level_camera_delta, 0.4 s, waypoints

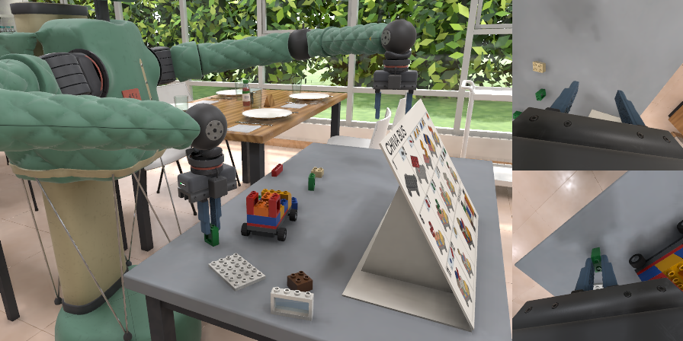R -103 374 750, 0 100 0, 75 0 66, 14. L 377 228 1123, 0 100 0, 94 0 -34, 67. Base. Camera 1154, -1 32 95, 100 2 0

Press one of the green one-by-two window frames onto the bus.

R519448513500446500493 L500500500
